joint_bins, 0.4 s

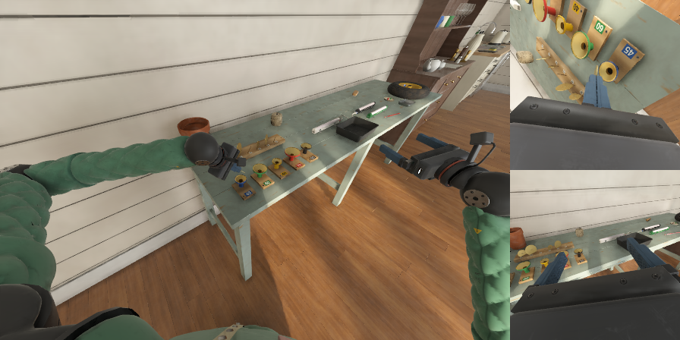R joints 4 35 17 143 -132 57 -3, 629 -353 264, 93 35 -7, 36 -92 18, 110. L joints 63 58 -67 141 -130 77 -37, 606 153 116, 55 -27 -79, -70 36 -62, 0. Torso joints 600. Camera 140 13 546, 73 11 -67, 15 -99 0

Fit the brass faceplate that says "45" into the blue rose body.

128 128 128 128 128 128 128 255 127 128 128 128 127 128 128 0 128
